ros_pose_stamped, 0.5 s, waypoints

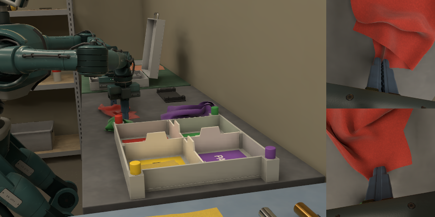R 424 -100 14, 1 2 -100, 99 14 1, 0. L 396 123 13, -1 0 -100, -100 0 1, 2. Base. Camera 310 -1491 401, 18 95 -25, 98 -19 -4
right_pose: {position: {x: 0.4243, y: -0.0995, z: 0.0137}, orientation: {x: -0.654, y: -0.757, z: -0.009, w: 0.003}}
right_gripper: {position: 0.0000}
left_pose: {position: {x: 0.3962, y: 0.1230, z: 0.0133}, orientation: {x: 0.707, y: -0.707, z: -0.003, w: 0.001}}
left_gripper: {position: 0.0020}
base: {forward: 0.0000, left: 0.0000, turn_left: 0.000}

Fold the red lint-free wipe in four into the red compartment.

right_pose: {position: {x: 0.4287, y: -0.0998, z: 0.0260}, orientation: {x: -0.664, y: -0.748, z: -0.008, w: 0.002}}
right_gripper: {position: 0.0160}
left_pose: {position: {x: 0.3956, y: 0.1236, z: 0.0093}, orientation: {x: 0.708, y: -0.707, z: -0.007, w: 0.003}}
left_gripper: {position: 0.0000}
base: {forward: 0.0000, left: 0.0001, turn_left: 0.000}
